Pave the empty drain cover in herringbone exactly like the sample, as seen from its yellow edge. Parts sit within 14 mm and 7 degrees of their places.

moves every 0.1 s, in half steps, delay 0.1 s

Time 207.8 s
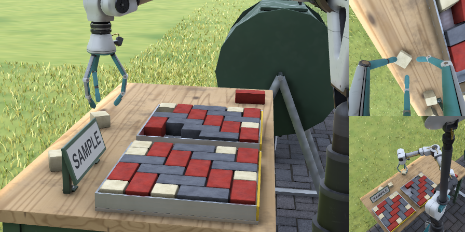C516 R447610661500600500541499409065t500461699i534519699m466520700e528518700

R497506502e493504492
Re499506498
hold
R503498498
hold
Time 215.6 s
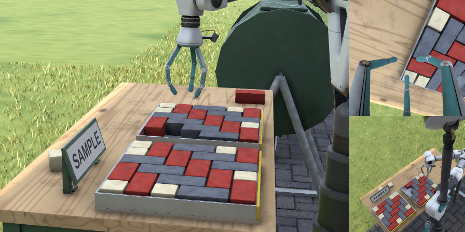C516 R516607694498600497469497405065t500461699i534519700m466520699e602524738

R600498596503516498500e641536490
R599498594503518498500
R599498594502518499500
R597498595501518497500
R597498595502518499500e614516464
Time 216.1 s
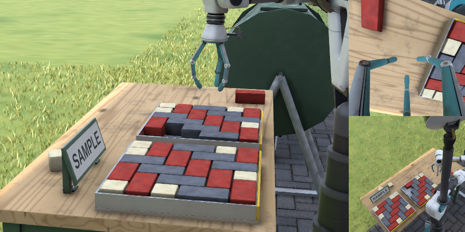C516 R537608715498600498457498410066t500461699i534519700m466520699e631531734

R596496597503518498500e603518461
R593500593503518498500e593516460
R587502586503516498500e576512463
R573512571501516497500e557508470
R558516554502514499500
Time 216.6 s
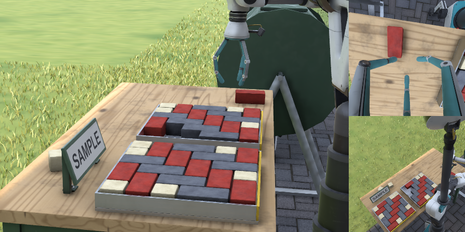C516 R556608735499600500446499416066t500461699i534519700m466520699e650534726

R537518534502510499500
R520518518502506499500
R509512506
hold
R501500497
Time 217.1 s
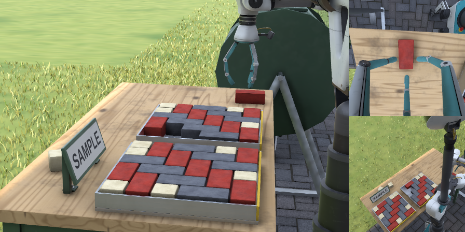C516 R563612742500600500441500419066t500461699i534519700m466520699e654534724

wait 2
R499498498
R499498498
R497498499
R496498498
hold
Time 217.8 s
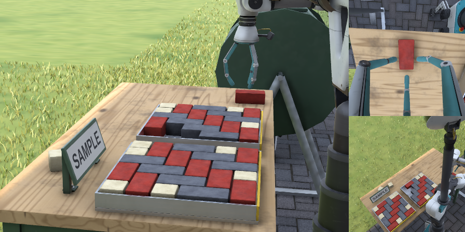C516 R563612742500600500441500419066t500461699i534519700m466520699e654534724

hold
hold
R502506499
R502516499
R503528501
R500534500e492508502
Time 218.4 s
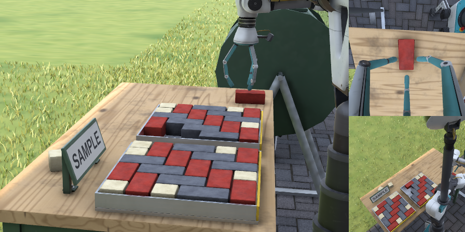C516 R563615742500600500441500419066t500461699i534519700m466520699e653534724

R500532500
R499526498t500503500i497499500m502499500
R502516499t500508500i492496500m507496500
R501508497t500512500i489494500m510494500
Rt500502500i497498500m502499500
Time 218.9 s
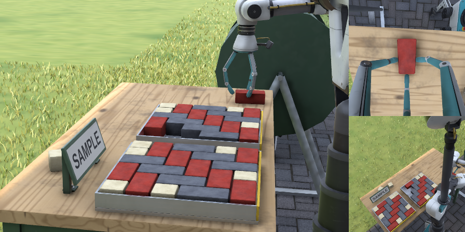C516 R563620742500600500441500419055t500466700i529518700m472516699e653534725

Rt500510497i486491496m511494497
Rt500520494i474483491m523487492
Rt500527492i468479488m530483489
Rm528484490
Rt500525493i470479488
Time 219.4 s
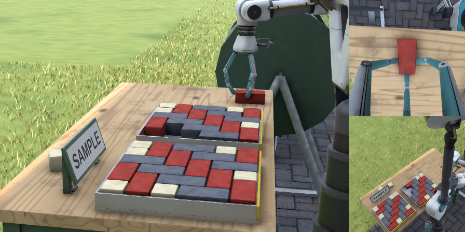C516 R563620742500600500441500419050t500468698i527518699m474515698e653534725

Ri470478488
R501496497
R501494497
R501492497
R501488497i471477488
R497482495500498500500
R487474482502490499500
R473466467502482499500
R453456445502474499500e460494522
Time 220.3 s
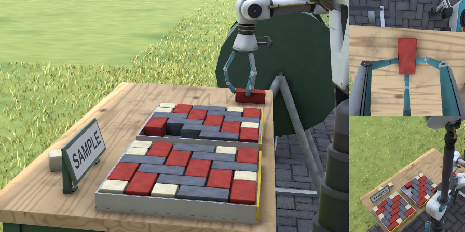C516 R562618741500600500443500418050t500468698i528517699m475515698e652533725

R435444427499468498500i470476488e443496530
R424436413499466498500m525486492e426492535
R422434405499464498500e415486537
R424442401501466497500e412482537
R427450399500466500500e409484531
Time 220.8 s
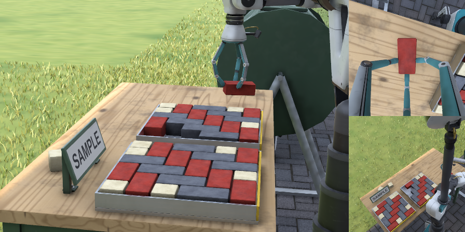C516 R548607725500600500464500407050t500468698i528517699m475515698e637531732

R429464398499466498500i470475487e404480530
R432474399499464498500e396478525
R435486397501464497500e390472522
R437490396500466500500e392476514
R440494393500466500500
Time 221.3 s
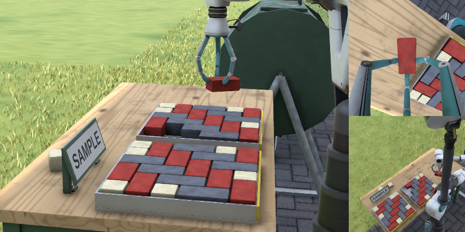C516 R532601704501600501489501401050t500467698i529517699m476515698e614526738

R442494392500466500500
R444494391500464500500
R446496390500466500500
R449496388500466500500
R452496389500466500500
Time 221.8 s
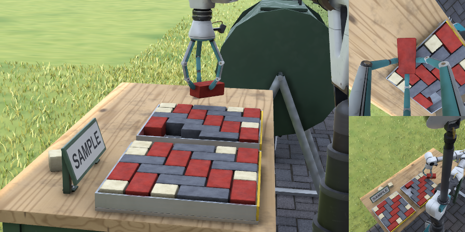C516 R520602681501600502515501401050t500467698i529516699m476515698e587520736

R452494386500464500500e377468467
R455494387499464498500e381468457
R459494385500466500500i470475487m523485492
R460494384502466499500
R464494382502466499500
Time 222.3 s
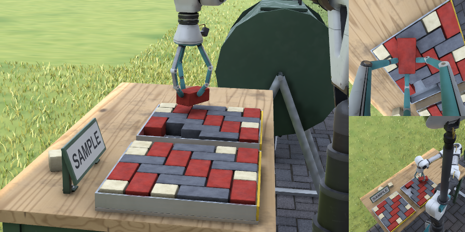C516 R510602657501600502539501408050t500467698i529516699m476514698e560514727

R464494382500464500500
R468496381500466500500
R471496382500466500500i470474487m522486493e406484421
R475496384500466500500
R478498390500466500500
